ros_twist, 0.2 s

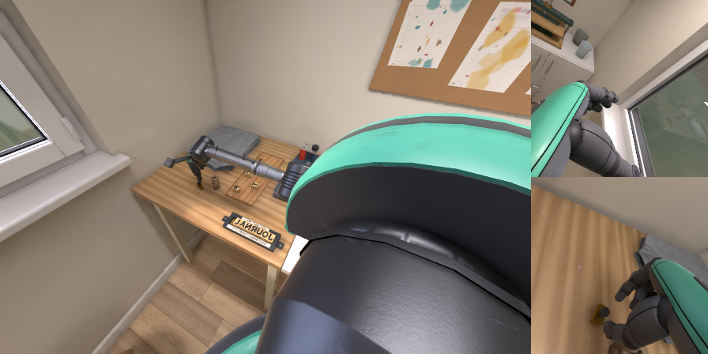R 621 -355 72, 2 0 -100, 96 -28 1, 17, tips 15 24 125, 15 69 126, 6 43 74, -10 40 66, -22 39 60. L 346 445 625, 94 24 -24, 28 -95 14, 96, tips 15 12 123, 21 -106 124, 4 -106 125, -13 -107 122, -28 -104 102. Base. Head -52 42. Camera 68 -66 607, 43 -59 -68, -79 -61 3

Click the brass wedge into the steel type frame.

right_twist: {linear: {x: 0.001, y: 0.001, z: -0.004}, angular: {x: 0.00, y: 0.00, z: 0.00}}
right_gripper: {position: 0.017}
right_thumb: {thumb_x: 0.000, thumb_y: 0.000, thumb_z: 0.000}
right_index: {index_x: 0.000, index_y: 0.000, index_z: 0.000}
right_middle: {middle_x: 0.000, middle_y: 0.000, middle_z: 0.000}
right_ring: {ring_x: 0.000, ring_y: 0.000, ring_z: 0.000}
right_little: {little_x: 0.000, little_y: 0.000, little_z: 0.000}
left_twist: {linear: {x: 0.000, y: 0.000, z: 0.000}, angular: {x: 0.00, y: 0.00, z: 0.00}}
left_gripper: {position: 0.096}
left_thumb: {thumb_x: 0.000, thumb_y: 0.000, thumb_z: 0.000}
left_index: {index_x: 0.000, index_y: 0.000, index_z: 0.000}
left_middle: {middle_x: 0.000, middle_y: 0.000, middle_z: 0.000}
left_ring: {ring_x: 0.000, ring_y: 0.000, ring_z: 0.000}
left_little: {little_x: 0.000, little_y: 0.000, little_z: 0.000}
cmd_vel: {linear: {x: 0.000, y: 0.000}, angular: {z: 0.00}}
head: {pan: 0.00, tilt: 0.00}
